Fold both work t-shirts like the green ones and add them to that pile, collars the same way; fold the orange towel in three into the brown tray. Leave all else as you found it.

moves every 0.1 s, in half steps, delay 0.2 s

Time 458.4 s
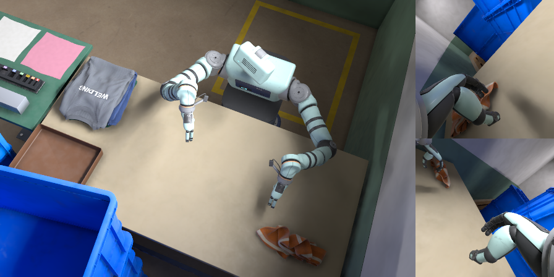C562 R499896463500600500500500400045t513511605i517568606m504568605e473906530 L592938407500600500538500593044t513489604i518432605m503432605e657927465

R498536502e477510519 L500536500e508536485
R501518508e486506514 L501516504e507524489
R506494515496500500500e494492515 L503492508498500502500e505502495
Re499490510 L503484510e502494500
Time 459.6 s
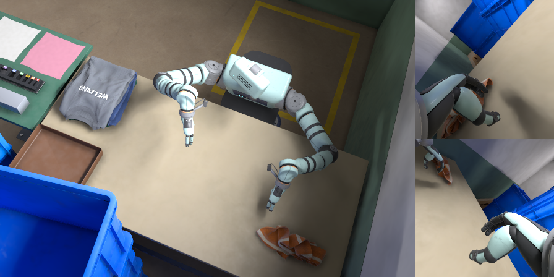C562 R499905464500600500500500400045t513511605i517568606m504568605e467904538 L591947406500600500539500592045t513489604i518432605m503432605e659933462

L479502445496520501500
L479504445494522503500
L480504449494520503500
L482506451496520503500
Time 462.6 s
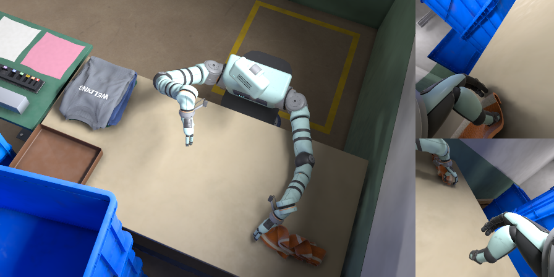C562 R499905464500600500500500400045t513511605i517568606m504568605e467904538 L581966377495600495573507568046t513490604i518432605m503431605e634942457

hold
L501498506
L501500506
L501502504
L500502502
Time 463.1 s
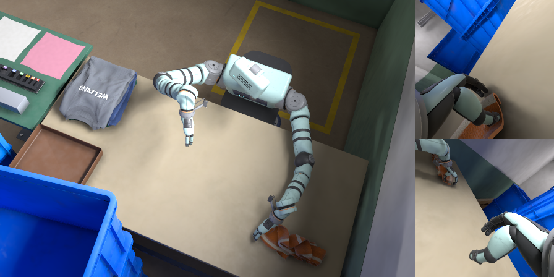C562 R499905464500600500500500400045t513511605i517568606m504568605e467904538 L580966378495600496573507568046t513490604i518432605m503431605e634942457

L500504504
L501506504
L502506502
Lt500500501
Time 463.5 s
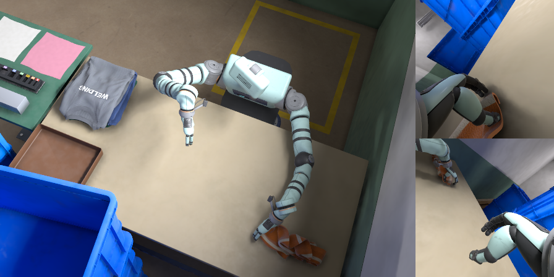C562 R499905464500600500500500400045t513511605i517568606m504568605e467904538 L580967378495600496573507568046t512490604i518432605m503431605e634943457

hold
hold
Lt501495500i500505500m500505500
hold
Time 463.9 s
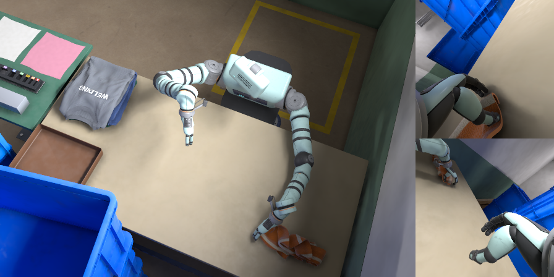C562 R498905464500600500500500400045t513511605i517568606m504568605e467904538 L580967378495600496573506568046t512490605i518432605m503431605e633943457

L502504502i500505500m500505500
Li500505500m500505500
Lt500495500i500505500m500505500
Li500505500m500505500
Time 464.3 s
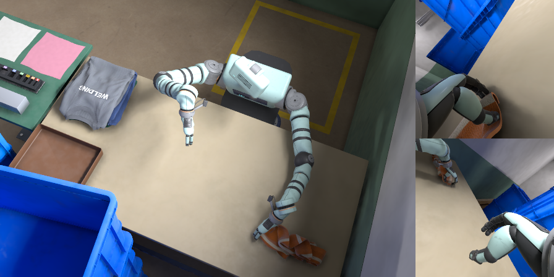C562 R499905464500600500500500400045t513511605i517568606m504568605e467904538 L580967378496600496573506568039t512488604i518437605m503437605e633943457

Lt500495500i500505500m500505500
L502502502t501495500i500505500m500505500
Lt501495500i500505500m500505500
Lt501495500i500505500m500505500
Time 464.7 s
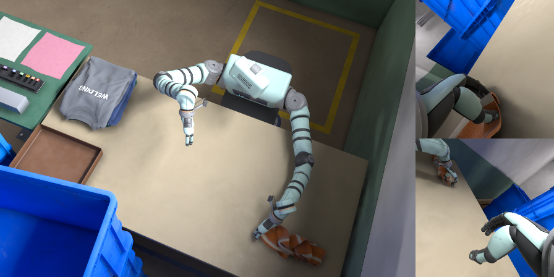C562 R499905464500600500500500400045t513511605i517568606m504568605e467904538 L580967378496600496573506568030t512485605i518443605m503443605e633943457

L502504502t500495500i500505500m500505500
Lt500495500i500505500m500505500
Lt500494500i500505500m500505500
Lt500494500i500505500m500505500
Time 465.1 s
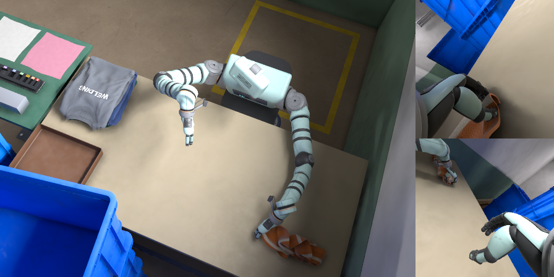C562 R499905464500600500500500400045t513511605i517568606m504568605e467904538 L581967378495600496573506568021t512482605i518448605m503449605e634943457

Lt500494500i500506500m500505500
Lt501493500i500507500m500505500
Lt501498500i500507499m500506500
Li500508498m500506500
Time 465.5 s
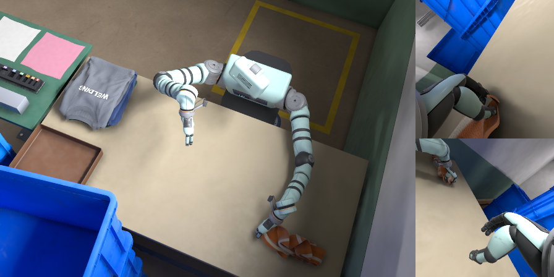C562 R499905464500600500500500400045t513511605i517568606m504568605e467904538 L581967378495600496573506568013t512479605i518453606m503454606e634943457

Lt501498499i499508497m500507499
L502504502t501488498m500503498
Lt503476493i498513494m501506495
Lt504466487i497519490m501509493
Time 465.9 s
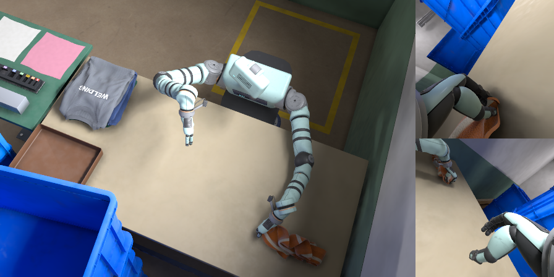C562 R498905464500600500500500400045t513511605i517568606m504568605e467904538 L580967378495600496573507568009t511480605i518457606m503458607e634943457

L502502502t505469486i497519490
Li495517491
Li497518491
L502504502i497518490m499510494
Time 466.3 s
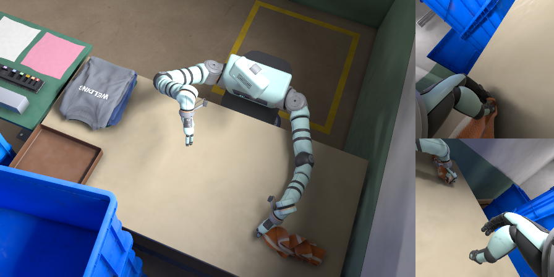C562 R499905464500600500500500400045t513511605i517568606m504568605e467904538 L580967378495600496573507568002t512473604i518460605m505458605e634943457

Lt505470487i497519490
Lm499511494
hold
Lt505469486m499512494
Lt505468486i497519489
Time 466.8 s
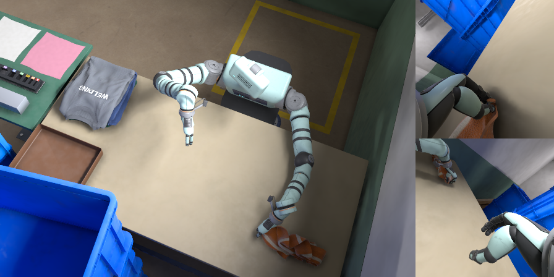C562 R498905464500600500500500400045t513511605i517568606m504568605e467904538 L580967377495600495573507568002t512473604i518461605m505458605e634943457

hold
Lm502512494
hold
hold
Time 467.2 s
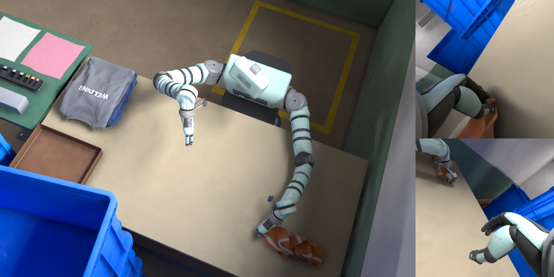C562 R498905464500600500500500400045t513511605i517568606m504568605e467904538 L580967378495600495573507568001t511473604i518460605m502459606e634943457

Lm501512493
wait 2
L501488508
L501478512500498500500
L500464516500496502500
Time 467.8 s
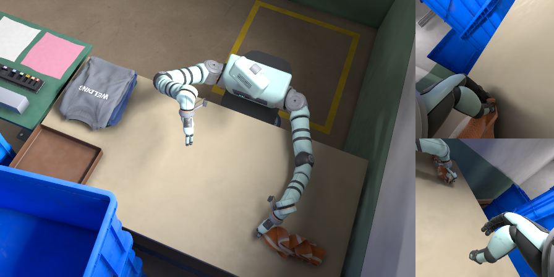C562 R498905464500600500500500400045t513511605i517568606m504568605e467904538 L580967378495600495573507568001t511473605i518460605m503459606e634943457

L497452522500496502500
L497448524500496500500
L497452522500496500500
L498460518500496500500
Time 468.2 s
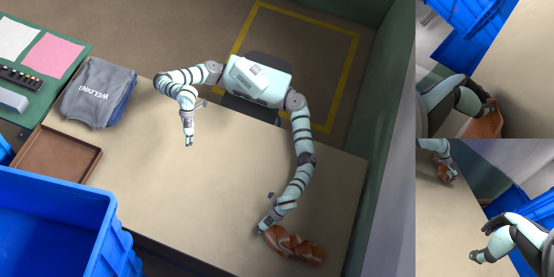C562 R499905463500600500500500400045t513511605i517568606m504568605e467904538 L580960380495600495571507570001t511473605i518460605m503459606e636941457

L498468514
L499480510500498500500
hold
hold
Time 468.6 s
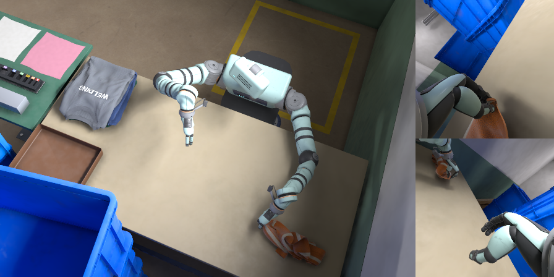C562 R499905464500600500500500400045t513511605i517568606m504568605e467904538 L579952383495600495570507571001t511473605i518460605m503459606e637938457

hold
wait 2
L498496502
hold
L500498504
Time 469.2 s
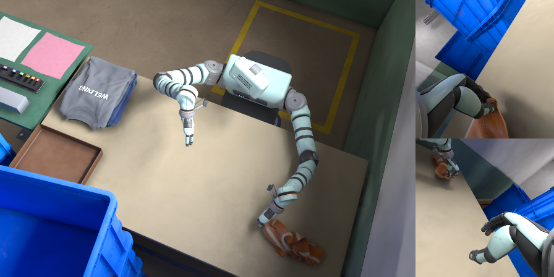C562 R499905464500600500500500400045t513511605i517568606m504568605e467904538 L579951384495600495569507572001t511473605i518460605m503459606e637937457

L501498504
hold
hold
L499486510500498500500
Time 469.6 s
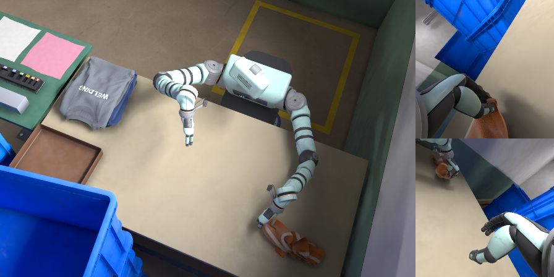C562 R499905464500600500500500400045t513511605i517568606m504568605e467904538 L579951384495600495569507572001t511473605i518460605m503459606e637937457

L498474516500496500500
L495462524500494500500
L494454530500492500500
L493446537500490500500
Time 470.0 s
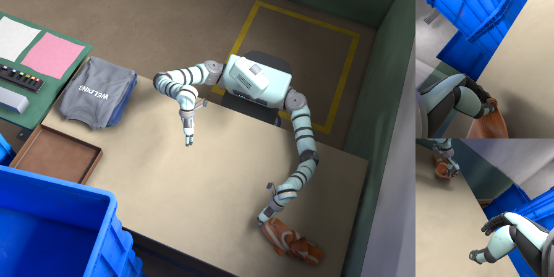C562 R499905463500600500500500400045t513511605i517568606m504568605e467904538 L578948385495600495568507573001t511473605i518460605m503459606e638936457

L491438543500490500500
L490434547500490500500
L490434549500488500500
L490436551500488500500
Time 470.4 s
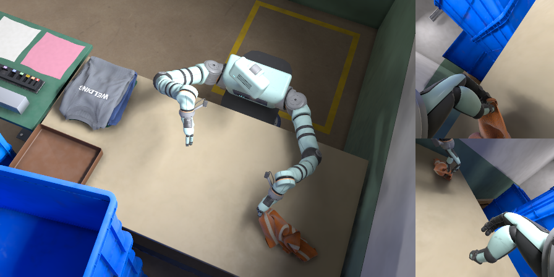C562 R499905464500600500500500400045t513511605i517568606m504568605e467904538 L576936393496600494562507578001t511473605i518460605m503459606e639932457

L489436553500488500500
L489438555500488500500
L489440555498488502500
L487442557496490503500
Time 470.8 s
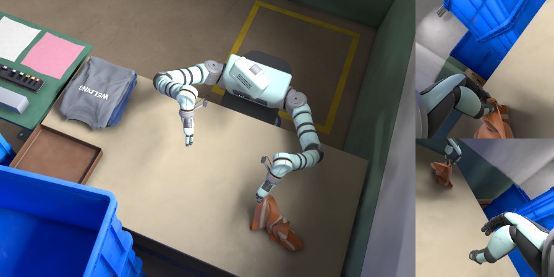C562 R499905464500600500500500400045t513511605i517568606m504568605e467904538 L574922404496600494554508584001t511473605i518460605m503458606e640924458

L486442561496490501500
L488444561496490501500
L488446563496490503500
L488448563496490503500
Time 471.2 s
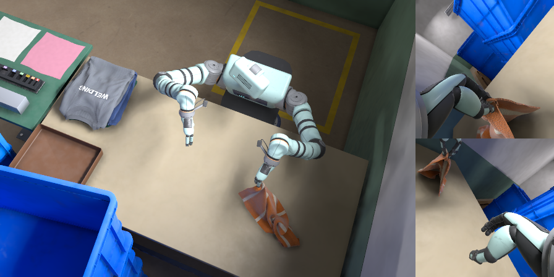C562 R499905464500600500500500400045t513511605i517568606m504568605e467904538 L571910417495599490547511588001t511473605i518460605m503458606e640916460

L488452561496492503500
L489458553496492501500
L492466545498494502500
L494474535498496502500
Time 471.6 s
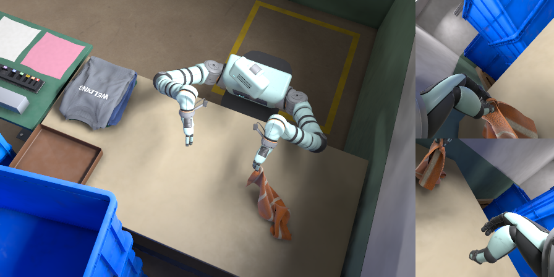C562 R499905464500600500500500400045t513511605i517568606m504568605e467904538 L568900429494599486540516590001t511473605i518460605m503458606e639906463

L497480526498496502500
L498488516
hold
hold
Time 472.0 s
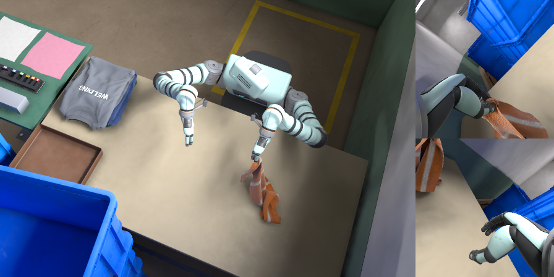C562 R498905464500600500500500400045t513511605i517568606m504568605e467904538 L567895436493598484537518591001t511473605i518460605m503458606e638900466

hold
hold
hold
hold
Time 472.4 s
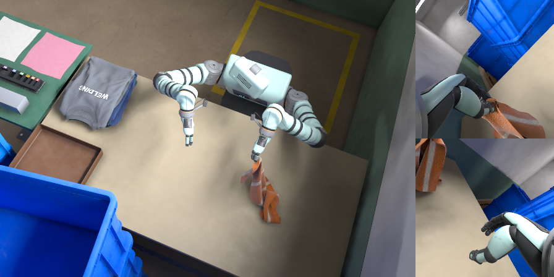C562 R498905464500600500500500400045t513511605i517568606m504568605e467904538 L566895436493598484537518591001t511473605i518460605m503458606e638900466

L502496502
hold
hold
hold
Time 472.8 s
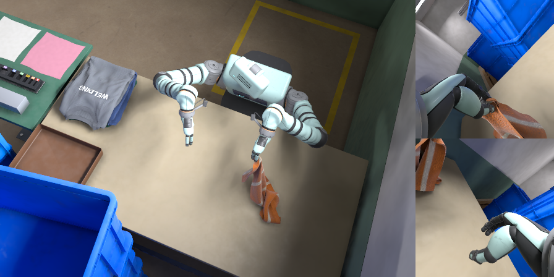C562 R498905464500600500500500400045t513511605i517568606m504568605e467904538 L566895436493598484537518591001t511473605i518460605m503458606e638900466

hold
hold
R502498502 L502496502
R500500502 L503492504
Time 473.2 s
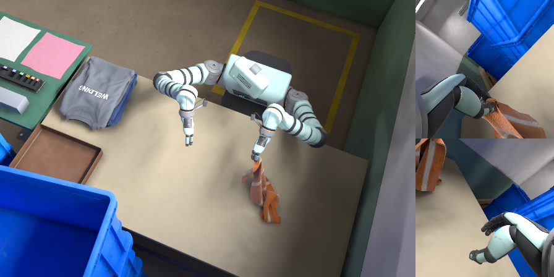C562 R498905464500600500500500400045t513511605i517568606m504568605e467904538 L566895436493598484537518591001t511473605i518460605m503458606e638900466

L503488504e501490504
L501484504e503484506
L501482506e501482506
Re500494500 L501482504e501482506
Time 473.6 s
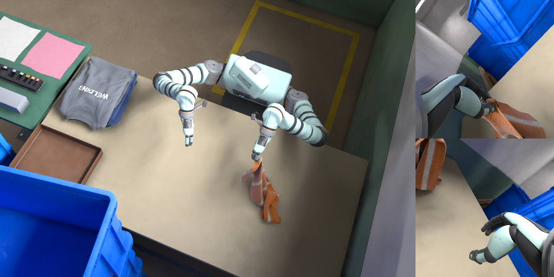C562 R498905463500600500500500400045t513511605i517568606m504568605e467904538 L567893436493598484537518591001t511473605i518460605m503458606e638899467

R502500500e500494502 L502478502e501478508
Re500492504 L502474502e501476508
Re499490506 L501472504e499474508
R502498502e501486508 L501470504498500500500e501470510
